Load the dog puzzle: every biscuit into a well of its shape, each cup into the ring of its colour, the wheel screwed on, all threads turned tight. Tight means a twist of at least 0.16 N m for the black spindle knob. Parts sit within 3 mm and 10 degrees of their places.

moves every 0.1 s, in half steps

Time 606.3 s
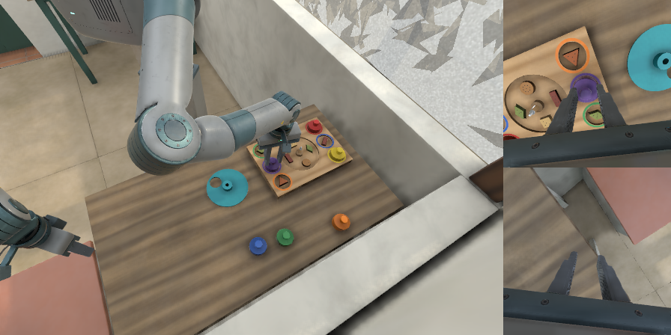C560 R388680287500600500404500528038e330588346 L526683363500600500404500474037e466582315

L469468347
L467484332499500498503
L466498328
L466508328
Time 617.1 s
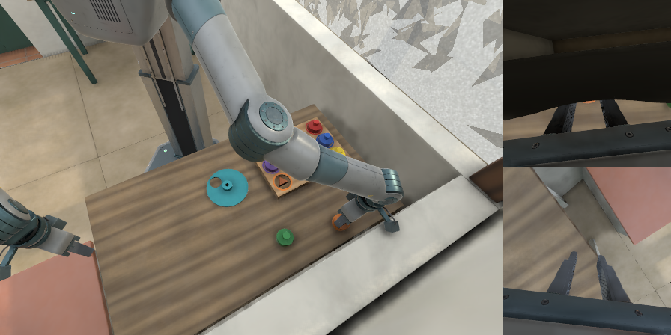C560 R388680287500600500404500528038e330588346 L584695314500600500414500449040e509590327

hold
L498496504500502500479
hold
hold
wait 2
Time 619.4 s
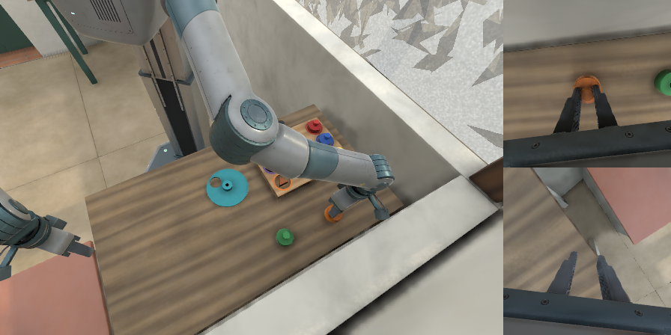C560 R388680287500600500404500528038e330588346 L577689319500600499414500450023e500583322

L371448599
L367458604e397466468
L364470606e401474475
L365486608e406488482
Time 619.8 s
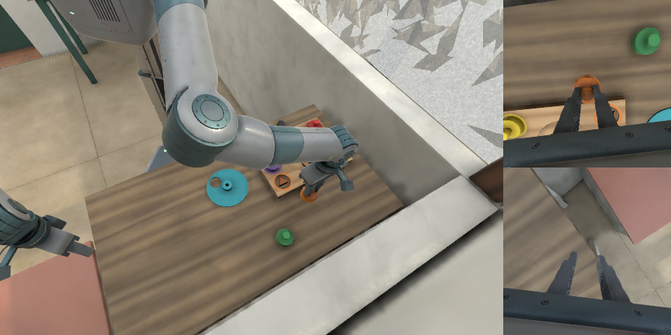C560 R388680287500600500404500528038e330588346 L557682335501600499414500450023e484575315

L369500603e416506489
L393512584e435518496
L422520562
L455518537
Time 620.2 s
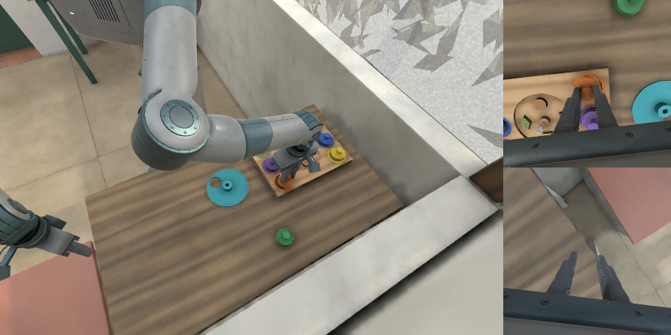C560 R388680287500600500404500528038e330588346 L538684349500600500414500450023e472576314

hold
hold
hold
hold
hold
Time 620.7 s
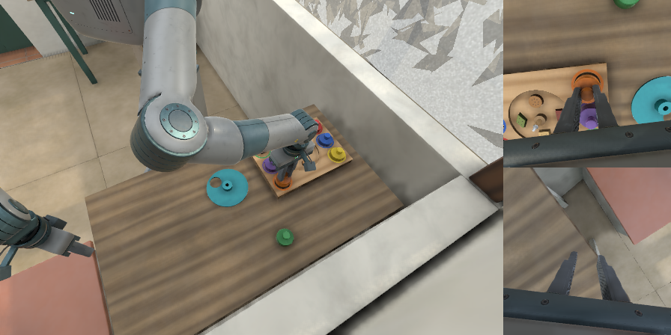C560 R388680287500600500404500528038e330588346 L536686350500600500414500450023e471578314

L497502502
L497510502
L497516502
L499516503
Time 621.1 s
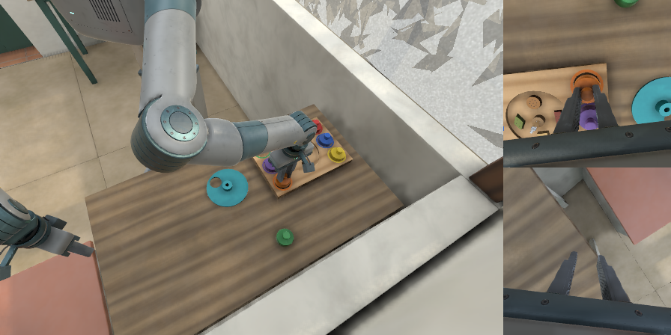C560 R388680287500600500404500528038e330588346 L536687350500600500414500450023e471579314

L499512503
L499506503
hold
hold
hold
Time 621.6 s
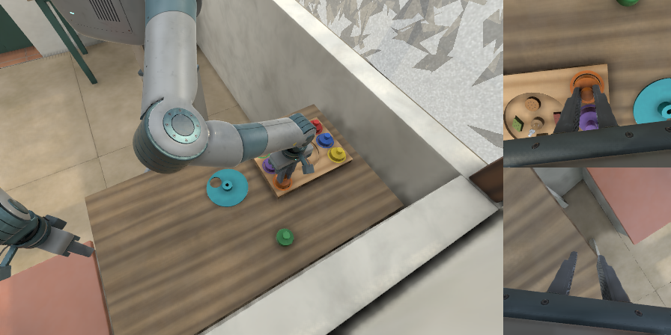C560 R388680287500600500404500528038e330588346 L536689350500600500414500450023e471580315

L499498503500500500514
hold
hold
hold
L497492502
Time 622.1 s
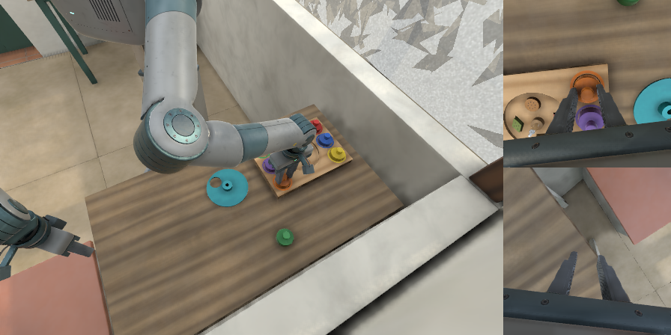C560 R388680287500600500404500528038e330588346 L536689350500600500414500450037e471581315

L497476502
L497460495
L498450461500506500500
L499452419500512500500
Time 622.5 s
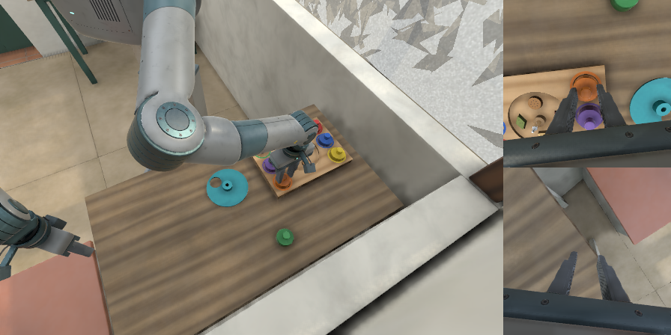C560 R388680287500600500404500528038e330588346 L536684347500600500413500451037e470577314

L497468381500518500500
L497484362499522498503
L495498356499522498500
L495508356499522498500
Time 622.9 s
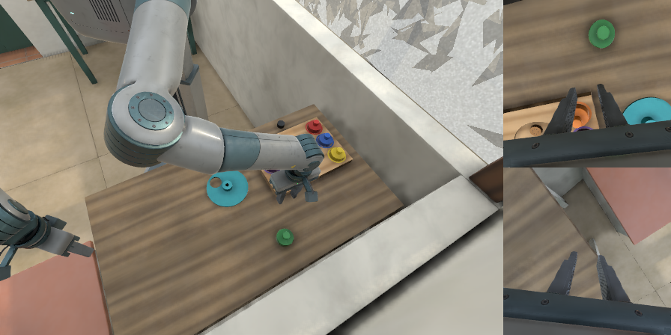C560 R388680287500600500404500528038e330588346 L536682326500600501408500461040e464572313

L496516358497522499500
L495522364498520501500
L496526390498518501500
L496526423
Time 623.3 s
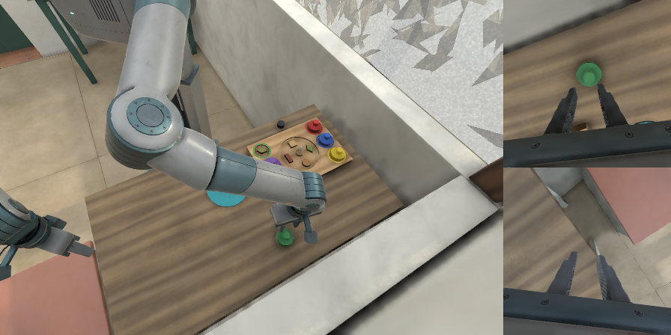C560 R388680287500600500404500528038e330588346 L535686305499600501404500471040e463574313

L498518458499508498500
hold
hold
L498496501
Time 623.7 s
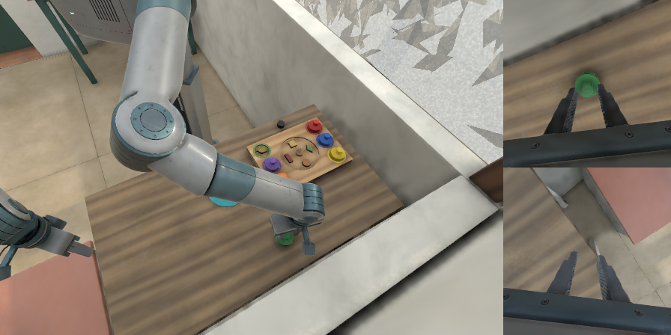C560 R388680287500600500404500528038e330588346 L535688301500600500404500474040e463577314

hold
hold
L498504501
L498514501
L498526504
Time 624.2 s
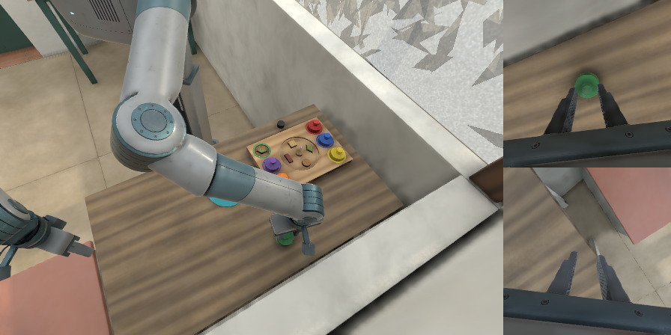C560 R388680287500600500404500528038e330588346 L535689301500600500404500474040e463578314

L498530504
L498526504498500501500
L499516503
L499506503
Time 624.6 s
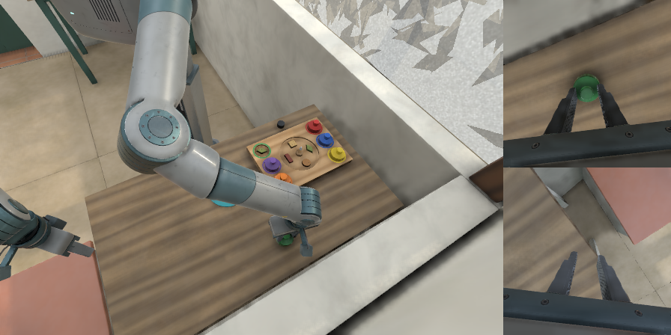C560 R388680287500600500404500528038e330588346 L535694301500600500404500474040e464581314

hold
hold
L498496501500500500479
hold
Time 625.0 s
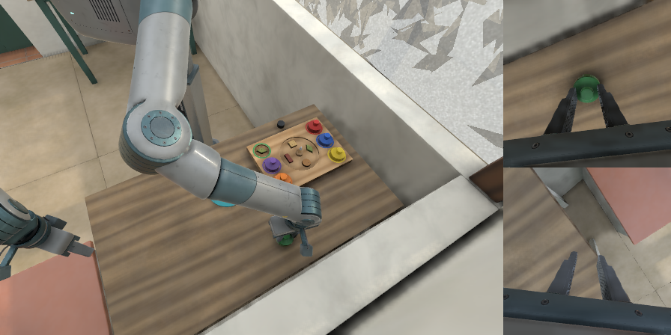C560 R388680287500600500404500528038e330588346 L535695301500600500404500474038e464581315

hold
hold
hold
L498496504499500498495
hold
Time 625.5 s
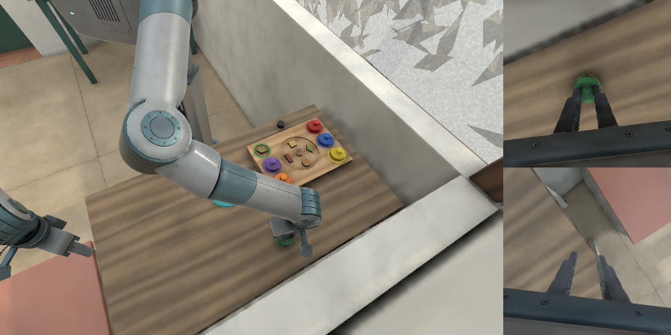C560 R388680287500600500404500528038e330588346 L535695301500600500404500474023e464581315

hold
L499496503
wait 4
L501496502
hold
hold
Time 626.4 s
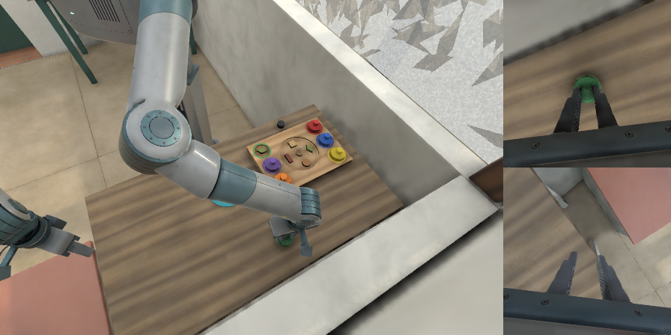C560 R388680287500600500404500528038e330588346 L535695301500600500404500474023e464581315

hold
hold
L496478512
L491460530
L483438572
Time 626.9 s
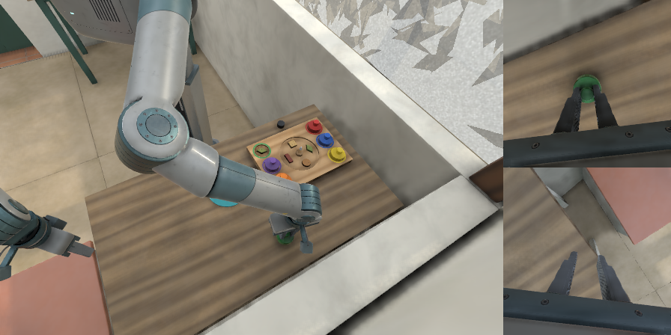C560 R388680287500600500404500528038e330588346 L535692303500600499404500474023e463580314

L475428613
L468428647
L466434660
L464442669
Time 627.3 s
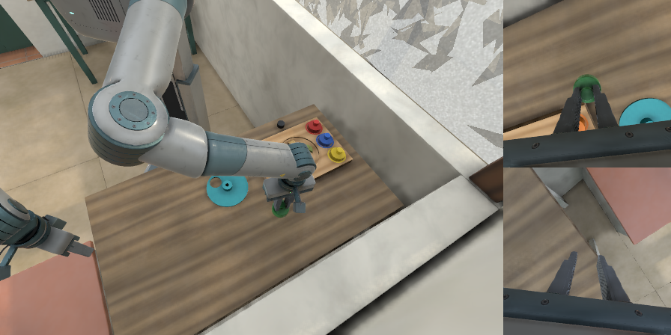C560 R388680287500600500404500528038e330588346 L531682321501600499404500474023e458572313

L464450672
L463458674
L463464677
L463476677
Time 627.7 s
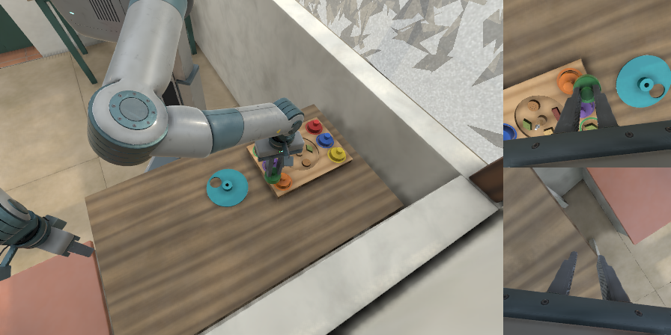C560 R388680287500600500404500528038e331588346 L525675348501600499404500474023e458571313

L463490677
L464518669
L467542652e560610525
L477558612e545602528
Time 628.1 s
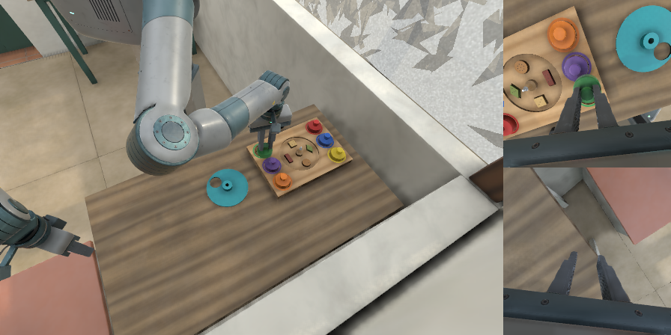C560 R388680287500600500404500528038e331588346 L519679378500600499404500474023e466585315

L486560569e523578523
L492542534e506548516
Le496522508
hold
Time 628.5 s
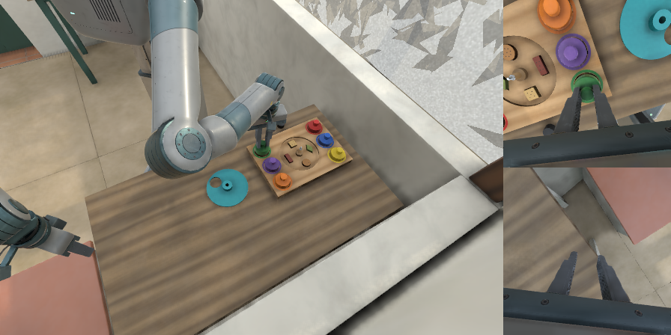C560 R388680287500600500404500528038e330588346 L518685384500600500403500474023e470595318

hold
hold
hold
L499504503
L501510502
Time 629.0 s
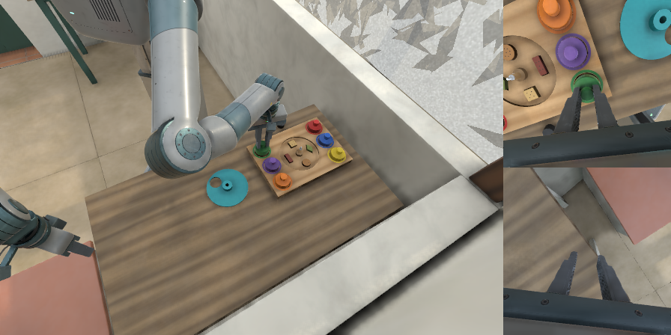C560 R388680287500600500404500528038e331588346 L518686383500600500404500474023e470595319

L499514503501500502500
L499514503
L499512503
L499508503
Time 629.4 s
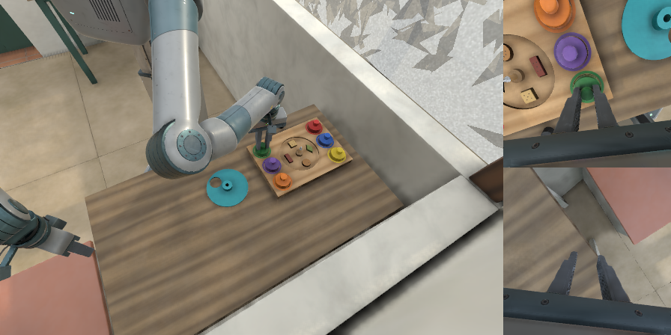C560 R388680287500600500404500528038e331588346 L518689383499600500404500474023e470597319

hold
hold
hold
L499496503499500498514
hold
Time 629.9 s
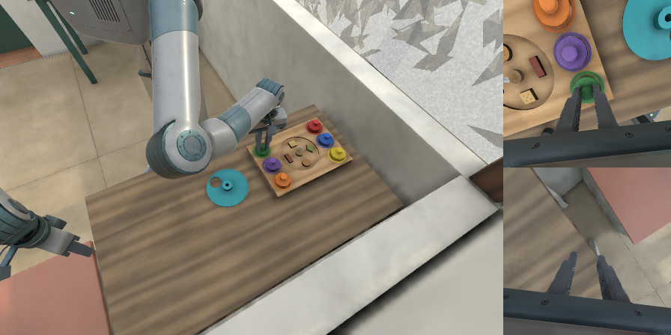C560 R388680287500600500404500528038e331588346 L518689383500600500404500474023e470597319

hold
hold
L497494502
L497478502
